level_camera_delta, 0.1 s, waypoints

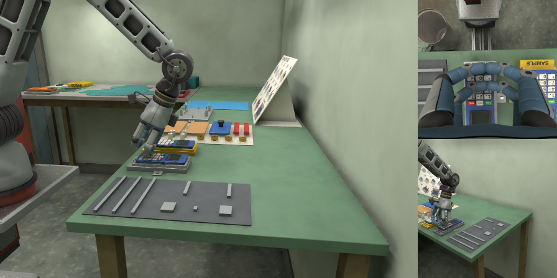R -184 281 769, -43 90 5, 12 0 99, 0, tips 19 -8 131, 18 5 131, -18 6 131, -18 -6 131. Base. Camera 1141, 0 31 95, 100 0 0

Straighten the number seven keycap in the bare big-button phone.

R502500500500500499501t500502499i500497498m500495498r500506498 B500500500
